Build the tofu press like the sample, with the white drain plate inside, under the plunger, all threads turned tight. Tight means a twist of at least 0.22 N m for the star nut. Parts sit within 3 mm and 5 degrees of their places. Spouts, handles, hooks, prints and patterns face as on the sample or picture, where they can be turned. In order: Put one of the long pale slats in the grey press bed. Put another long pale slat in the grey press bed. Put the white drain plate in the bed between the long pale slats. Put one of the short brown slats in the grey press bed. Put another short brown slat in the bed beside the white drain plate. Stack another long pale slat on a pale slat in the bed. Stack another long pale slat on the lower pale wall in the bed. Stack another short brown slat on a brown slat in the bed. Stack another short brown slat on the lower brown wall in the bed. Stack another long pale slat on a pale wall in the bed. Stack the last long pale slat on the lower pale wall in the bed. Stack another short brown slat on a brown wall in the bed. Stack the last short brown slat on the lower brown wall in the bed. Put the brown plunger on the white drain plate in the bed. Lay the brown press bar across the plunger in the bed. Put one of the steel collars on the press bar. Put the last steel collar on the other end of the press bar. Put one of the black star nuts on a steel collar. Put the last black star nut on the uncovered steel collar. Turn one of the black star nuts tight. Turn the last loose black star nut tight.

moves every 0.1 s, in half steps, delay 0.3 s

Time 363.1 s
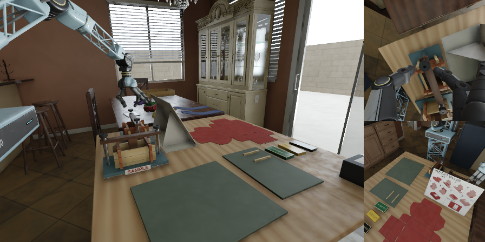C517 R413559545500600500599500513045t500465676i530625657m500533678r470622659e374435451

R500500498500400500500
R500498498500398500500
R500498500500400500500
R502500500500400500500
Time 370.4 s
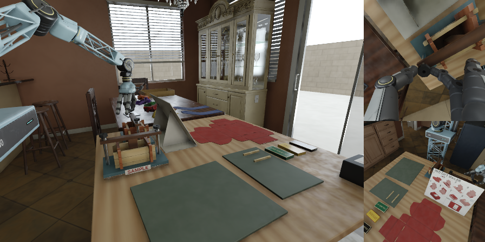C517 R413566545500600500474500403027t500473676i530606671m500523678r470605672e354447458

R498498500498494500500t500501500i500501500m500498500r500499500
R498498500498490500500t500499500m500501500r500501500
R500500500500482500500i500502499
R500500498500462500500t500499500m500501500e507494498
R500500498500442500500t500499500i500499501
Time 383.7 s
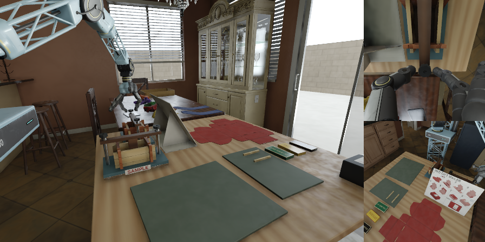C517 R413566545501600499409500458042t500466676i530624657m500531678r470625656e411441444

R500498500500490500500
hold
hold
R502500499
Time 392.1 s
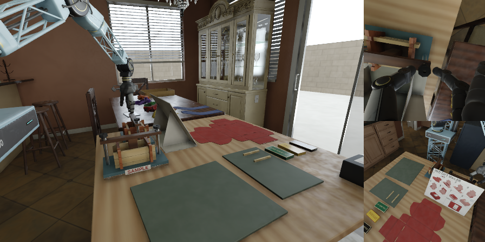C517 R413567545500600500442500582042t500467676i530625657m500531678r470625657e395437447

R500500500500400500500
R502500500500400502500
R500500500498404501500
R500500500500414500500
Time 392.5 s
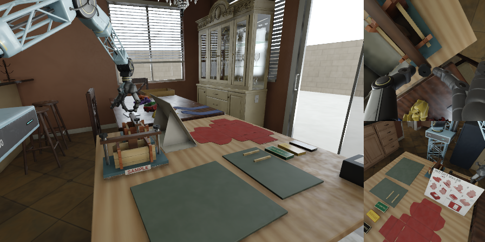C517 R413567545500600500401500515042t500467676i530625657m500531678r470625657e405439445

R500500500500428500500
R502498499500444500500
R500500500500456500500
R500500500500472500500
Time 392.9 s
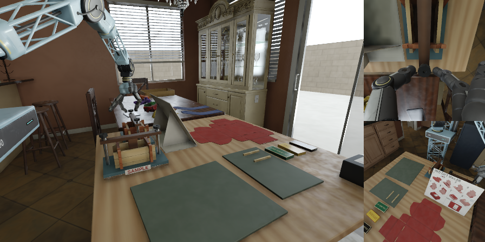C517 R413567545500600499411499454042t500467676i530625657m500531678r470625657e412441443

hold
hold
hold
hold
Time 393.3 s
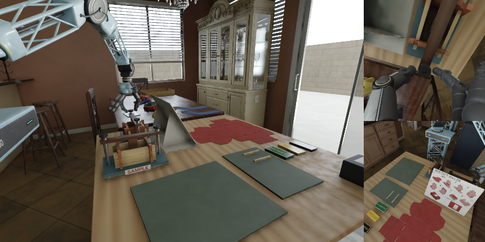C517 R413567545500600499423499436042t500467676i530625657m500531678r470625657e414442443

R498498500500502500500t500502500m500498500
R498498500500504500500t500505500m500495500
R500500500500506500500t500506500m500494500
R500500498500510500500t500506500m500495500
R500500498500516500500t500506500m500494500
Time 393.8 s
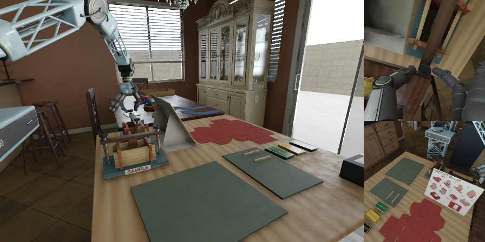C517 R413566545500600499422499437039t500468676i530625657m500530678r470625657e414442443

R500498500500524500500t500505500m500499500
R502500500500540500500t500501499m500498499
R502500500500558500500t500505498i500499501m500492497r500497502
R498498500500578498500t500508497i500495505m500484495r500493506e463484507
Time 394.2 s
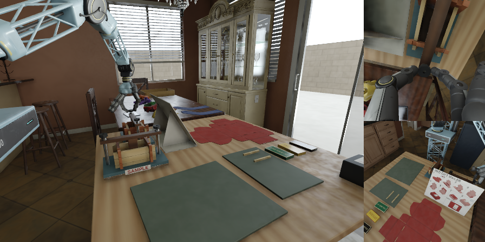C517 R413567545500600499416499446029t500473676i530625657m500525679r470625657e413442443

R498498500500590498500t500511496i500491508m500480493r500493506
R500498500500596498500i500491507r500492506
R502498500502598500500t500512496i500492506r500492506
R502498500500598500500i500492506r500492506
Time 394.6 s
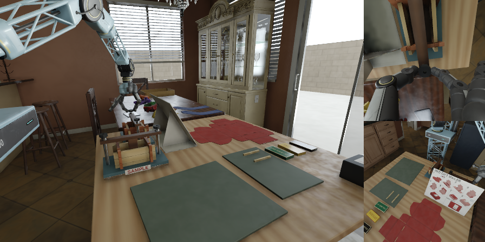C517 R413567545500600499401500486027t500474676i530622660m500525678r470621660e409440444

R502496500500598498500i500492505r500492505
R502498500500600498500i500492505r500492505
R502496500500602498500i500494504r500492505
R502498500500602500500i500493504r500492505e456498512
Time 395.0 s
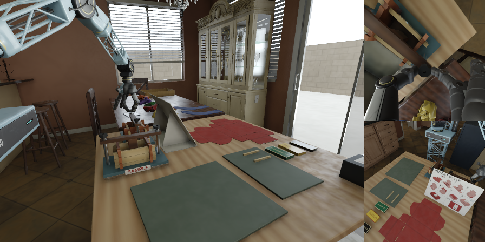C517 R413567545499600499415500553026t500475676i530612667m500524678r470612667e402438446

R502498500500600500500r500492504
R502496500500600498500i500497502
R504498499500602498500i500497501
R502498499500602498500r500496502
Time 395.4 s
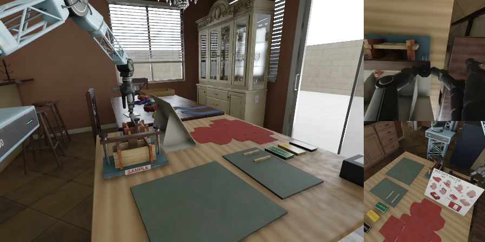C517 R412567545499600499480501598026t500474676i530602673m500524678r470601674e391437449

R502498499500600500500i500499500
R502498499500600500500i500497501
R502498499500602500500i500496502
R502498499499602498500
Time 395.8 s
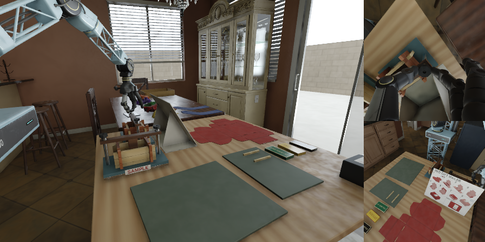C517 R412567545499600499549501587026t500474676i530599674m500524678r470596676e384437451

R502498499499602498500
R503498497500600498500e456508510
R503496497500598500500
R503498497500598500500
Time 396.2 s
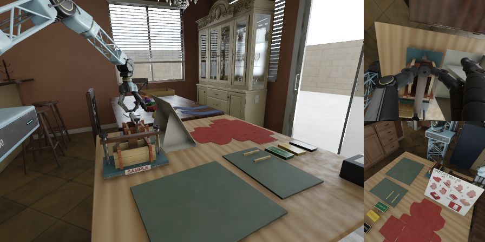C517 R413567545500600499591501541026t500474676i530596676m500524678r470595677e378438452

R503498497500598500500
R501498496500596498500
R501498496499596498500
R500498498498596500500
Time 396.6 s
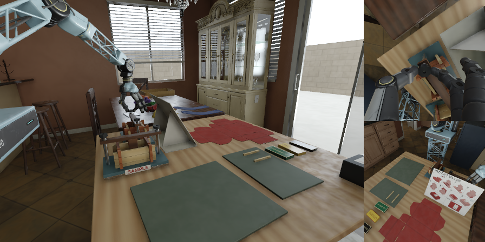C517 R413567545499600499596501472026t500474676i530595676m500524678r470594677e370440454

R500498498500598500500e462518511
R500498498500598500500
R499498498500596498500
R500498498498580500500
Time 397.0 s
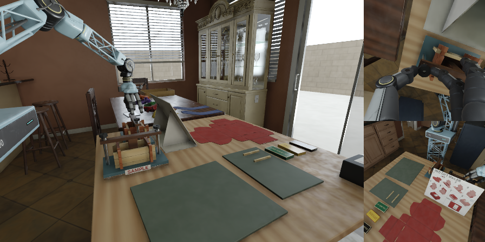C517 R413567545499600499556500417026t500474676i530595676m500523678r470594677e364443456

R500498498500562500500
R500498498500548500500
R499496498500540500500
R500498498498526500500
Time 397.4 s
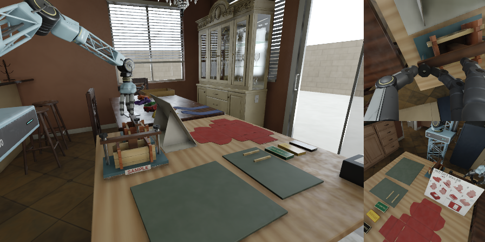C517 R413567545499600499493499400026t500474676i530595676m500524678r470594677e356447458

hold
hold
R500496498500498500500t500510497i500499500m500485495
R499496498500494500500t500504499m500494498
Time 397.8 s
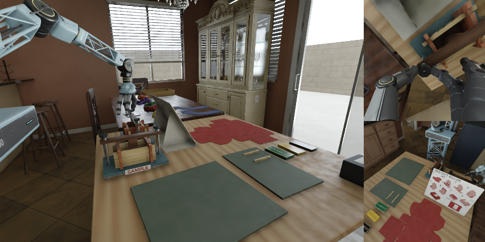C517 R413567545499600499473499404026t500474676i530595676m500524678r470594677e355448458

R499498498500490500500t500499500i500501500m500501500
R500498498500484500500i500501500
R500498500500464500500m500501500
R500498500500442500500t500500499m500501500
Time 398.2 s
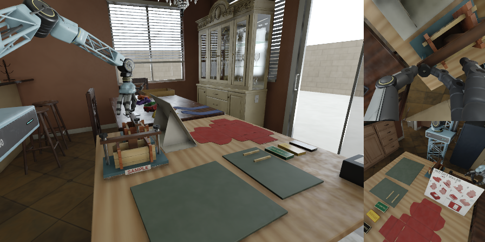C517 R413567545500600499477499403028t500473676i530595676m500524678r470594677e355448458

R500498500502422500500t500498500m500502500e520484493
R498498500501410502500t500494500i500507497m500506500r500507497
R500500498500404502500t500493500i500516491m500506500r500517491
R502500499500402500500t500495500i500521487r500521487
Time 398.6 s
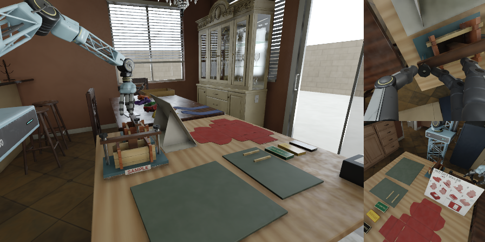C517 R413567545500600499514499401032t500471676i530596676m500526678r470594677e358446457

R500498500502402500500t500498500i500518488m500501500r500520487
R498498500502404500500i500512491r500513490
R500500498500404502500t500501500i500509492r500510492
R500500500500404502500e531492493
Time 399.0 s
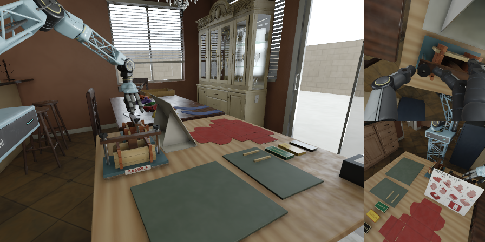C517 R413567545499600499574500433043t500466676i530615665m500532678r470614666e365442455

R502498500500404500500
R500498498500402500500i500503498r500502498
R500498498500400502500
R502500499500400502500
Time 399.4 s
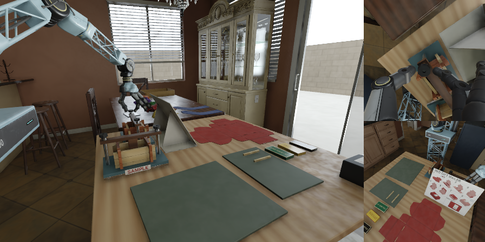C517 R413567545499600499600501495042t500466676i530623658m500531678r470623658e371440454

R500500500501400502500
R498498500501400502500
R500498498500400500500
R502500500500400500500
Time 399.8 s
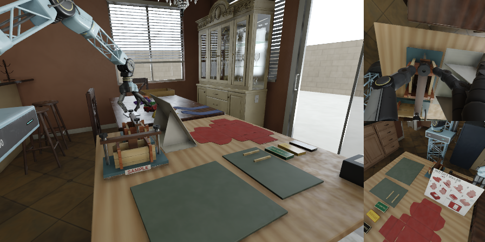C517 R413567545499600499579502562042t500467676i530625657m500531678r470625657e380438452

R500500500500400502500
R502500500500400502500
R500500498500400500500e533500492
R500500498502398500500
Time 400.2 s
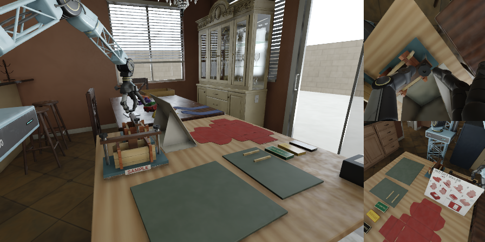C517 R413567545499600498518502598042t500467676i530625657m500531678r470625657e388437450

R500500500500398502500
R502498499500400502500
R500500500500400502500
R498500500500400500500
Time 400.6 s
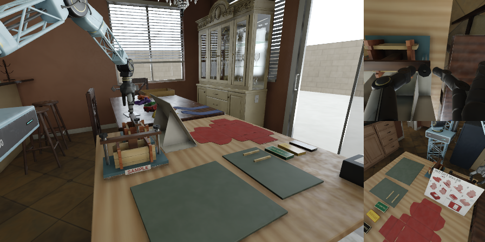C517 R413567545500600499448501586042t500467676i530625657m500531678r470625657e396438448

R500500498500400500500
R500500500500400502500e531506491
R502498499500402502500
R500500500500404500500
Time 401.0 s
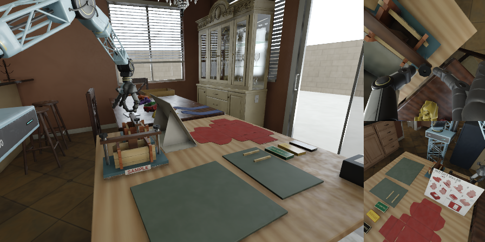C517 R413567545500600499405501531042t500467676i530625657m500531678r470625657e403439446

R500500500502416500500
R500500500500432502500
R500500498500446502500
R500500500500458500500
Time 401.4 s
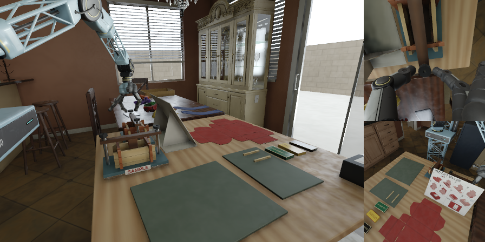C517 R413567545500600499406500465041t500467676i530625657m500531678r470625657e410441444

R500498500500476500500
R498498500500490500500
hold
hold
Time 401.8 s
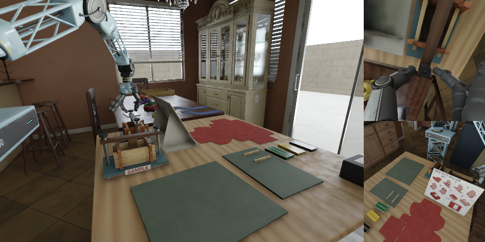C517 R413567545500600499422499438041t500467676i530625657m500531678r470625657e413442443

R502500499500504500500t500501500m500498500
R502500499500506500500t500505500m500495500
R500500500500508500500m500495500
R498500500500508500500t500505500m500495500
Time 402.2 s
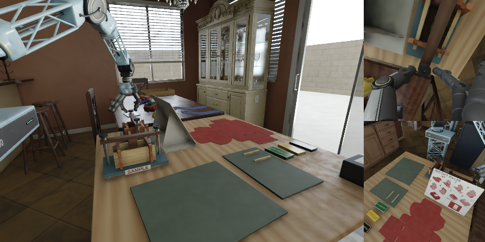C517 R413567545500600499422499437041t500467676i530625657m500531678r470625657e413442443

R500500500500514500500t500505500m500495500
R500500498500522500500t500505500m500494500
R500498500500542500500t500505500m500499500
R500498500500560498500t500501500m500497499
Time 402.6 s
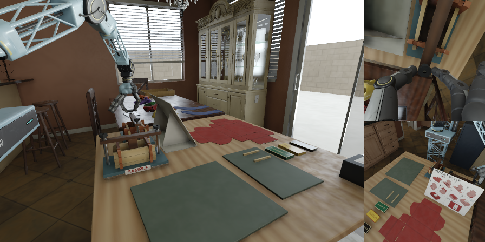C517 R413567545500600499419499441032t500471676i530625657m500526678r470625657e413442444

R500500500500578498500t500508497i500498502m500486495r500497503
R500500500502590499500t500515494i500494505m500473489r500493506
R500500500502596500500t500521492i500492507m500466485r500493506
R500498500500596500500t500520492i500492506r500492506
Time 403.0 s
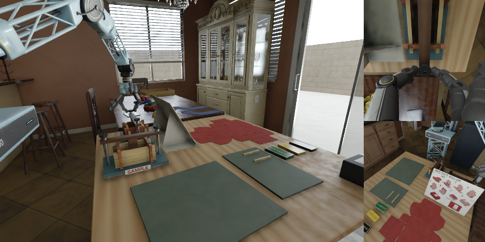C517 R413567545500600499402500479028t500474676i530625657m500526679r470624657e408440445

R500498500500598500500i500492506r500492506
R500498500500600498500i500492506r500492506
R502496500500600498500i500492505r500492505
R502498500500600498500i500492505r500492505
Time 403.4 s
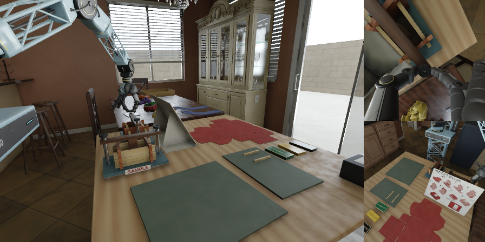C517 R413567545500600499411500546025t500475675i530615665m500524678r470615664e402438446

R502498500500600498500i500492505r500492505e454498511
R502496500500602498500i500492505r500492505
R502498500500602500500i500493504r500492505
R502498500500602500500
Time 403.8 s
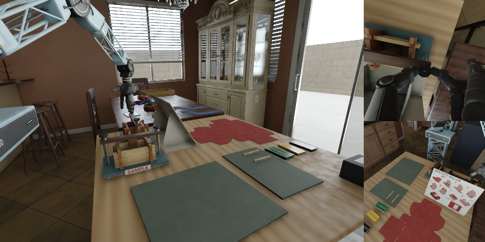C517 R413567545500600499463501593025t500475675i530606671m500524678r470606671e393437448

R502498499500600498500
R502498499499600498500i500498501r500499500
R502498499498602500500
R504498499500602500500
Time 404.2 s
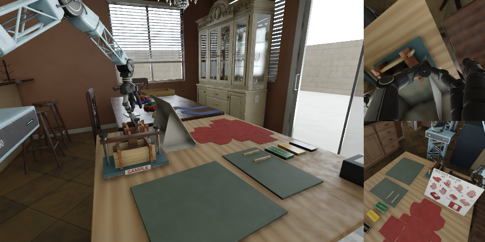C517 R412568545500600499534501594025t500475675i530599675m500524678r470599675e385437450

R502496499500588498500t500520492i500498500r500498501
R502496499500568498500
R502498499500556500500e471504507
R503496497500554500500i500498501r500498500
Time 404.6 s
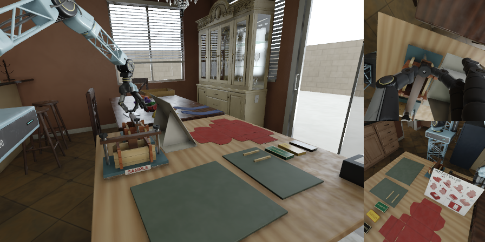C517 R412568545500600499586501550025t500475675i530598675m500524678r470598675e378439452

R503496497498554500500
R503498497498554500500
R503498497500552498500
R503496497500554498500
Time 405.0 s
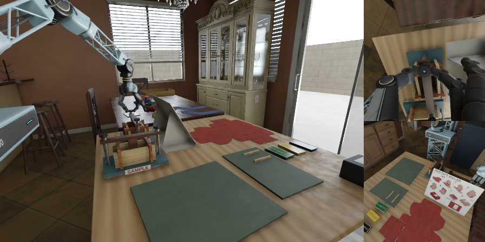C517 R413568545499600499598501517025t500475675i530596676m500523678r470595676e374439453

R501496496500554500500
R501498496500554500500
R501496496500554500500
R501496496498554500500
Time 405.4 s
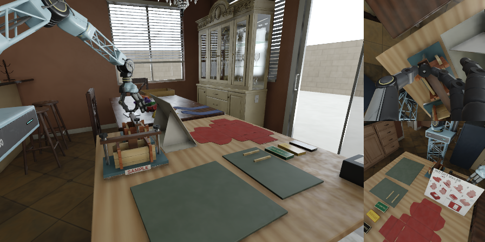C517 R413568545499600499598500479026t500475675i530595676m500523678r470595676e370441454

R501498496498548500500
R501496496500538500500
R501496496500528500500
R500498498500496500500
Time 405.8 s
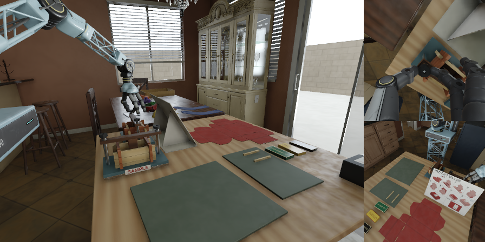C517 R413568545499600499583500445026t500475675i530595676m500523678r470595676e367442455

hold
R500498498
hold
hold
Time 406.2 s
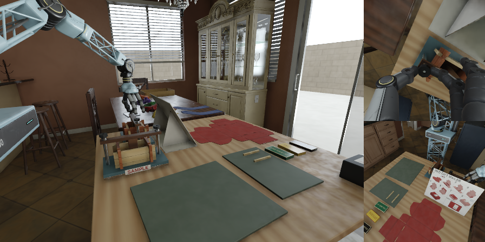C517 R413568545499600499579500439026t500475675i530595676m500523678r470595676e366442456

R500498498500506500500
R500498498500512500500
R500498498500514500500
R500498498500514500500
R500498498500514500500
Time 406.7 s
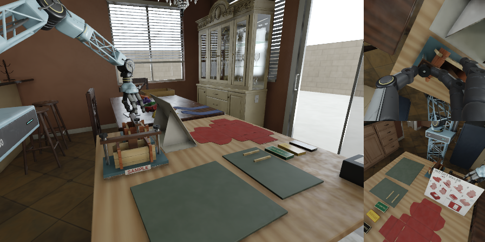C517 R413568545499600499578500437026t500475675i530595676m500523678r470595676e366442456

R500498498500514500500
hold
R500498498500506500500
hold
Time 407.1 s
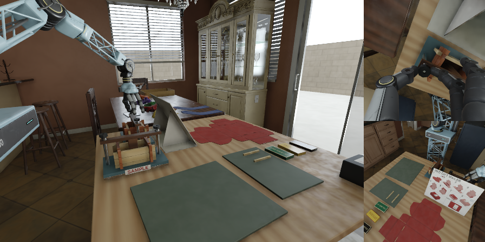C517 R413568545499600499572500431026t500475675i530595676m500523678r470595676e365443456

hold
Rt500516494m500476491
R500500498t500505499m500491498
Rt500499500m500500501
R500498498m500501500
R500496500
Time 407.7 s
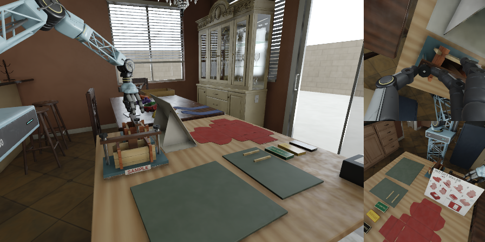C517 R413568545499600499570500429026t500474676i530595676m500524678r470595676e364443456

R500494500t500500499m500500499
R500480500t500498499i500502499m500503499r500502499
R500464498t500493500i500511494m500507499r500511495
R499444489t500491500i500517491m500508499r500516491
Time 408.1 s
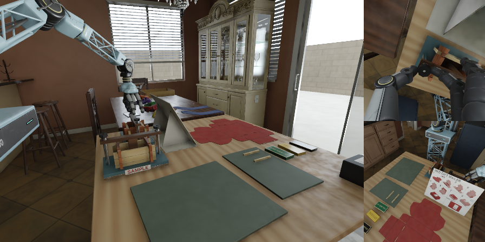C517 R413567545499600499570500428031t500472676i530595676m500526679r470595676e364443456

R493432480t500494500i500517490m500505500r500521488
R486422464t500498500i500516489r500519487
R484418450i500514489
R482418440i500511491r500507494
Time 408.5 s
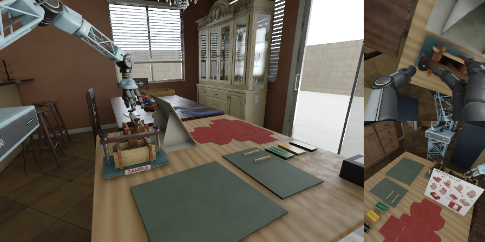C517 R412557543499600499569500428045t500465676i530609669m500533678r470610668e363436452

R483422438m500499500e475432444
R484434442
R484450449i500502499r500503497
R489474462
